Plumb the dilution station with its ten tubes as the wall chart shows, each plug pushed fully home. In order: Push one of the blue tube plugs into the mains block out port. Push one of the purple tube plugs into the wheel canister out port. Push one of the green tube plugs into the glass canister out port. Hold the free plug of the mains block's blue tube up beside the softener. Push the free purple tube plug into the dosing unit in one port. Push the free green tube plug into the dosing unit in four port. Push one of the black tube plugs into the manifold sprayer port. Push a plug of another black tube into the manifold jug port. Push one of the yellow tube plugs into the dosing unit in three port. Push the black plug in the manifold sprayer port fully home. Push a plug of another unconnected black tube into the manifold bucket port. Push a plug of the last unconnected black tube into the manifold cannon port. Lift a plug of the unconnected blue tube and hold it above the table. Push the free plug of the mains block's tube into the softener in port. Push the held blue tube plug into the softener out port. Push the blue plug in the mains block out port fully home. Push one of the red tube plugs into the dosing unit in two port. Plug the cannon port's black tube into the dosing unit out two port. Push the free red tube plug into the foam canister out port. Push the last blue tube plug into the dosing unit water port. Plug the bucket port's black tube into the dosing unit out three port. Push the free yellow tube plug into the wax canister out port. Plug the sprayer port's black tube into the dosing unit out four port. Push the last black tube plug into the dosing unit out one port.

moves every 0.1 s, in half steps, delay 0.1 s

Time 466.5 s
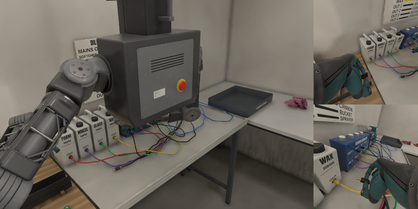C523 R454664542471592526566500575002t518535606i520557608m507545563r490543555e539625525 L395636454544589514563481424011t517471606i517434608m507457574r490460566e419585343

R573482576502534500500t502517491i502484489e540510441
R573482576502534500500t502518490i502482488e529508438
R573484578502530500500t502520488i504481487e519506439
R573488578502524500500t502521487i504480485e514506442
R575492578502518500500i504480486e513504450
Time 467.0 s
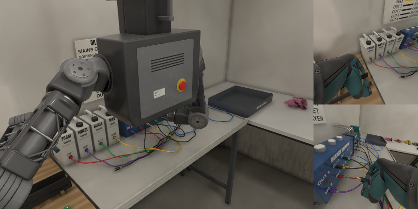C523 R474660562479592533585500553001t518535606i519557608m507545563r490543555e549627509 L394636454544589514563481424011t517471606i517434608m507457574r490460566e419585343

R575494578502512500500t503521487e522498477
R575498580e537488506
R576500582e547484523
R575500580500498498500t502519489i504482488e549482525
R573502578500496500500t502521487i504480486e547480523
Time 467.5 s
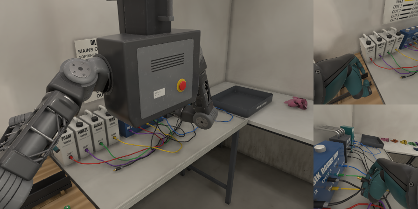C523 R495659583482592535589500546001t518535606i518557608m507545563r490543555e557625505 L395636454544589514563481424011t517471606i517434608m507457574r490460566e419585343

R561506574498492504500t502519489i504482488e541482522
R546512565495490507500t502521487i504480486e531484523
R518518554487488513500i504480486
R493524547484484518500
R478528541480482522500
